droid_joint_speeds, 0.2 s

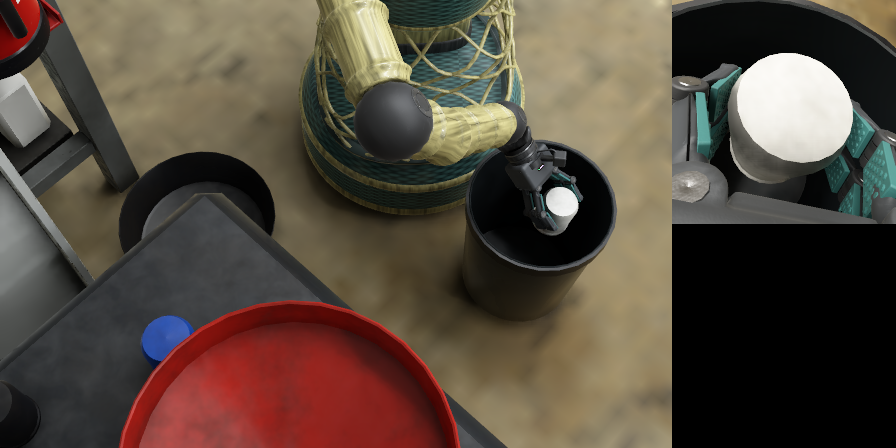R joints 91 -12 38 115 7 60 128, 455 268 358, 46 53 -71, 74 -67 -2, 76. Torso joints 354. Camera 1280 -143 1945, -45 -3 -89, 1 100 -4

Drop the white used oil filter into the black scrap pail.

[-0.32, 0.17, 0.09, -0.18, -0.07, 0.01, -0.33, 0.00, 0.001]
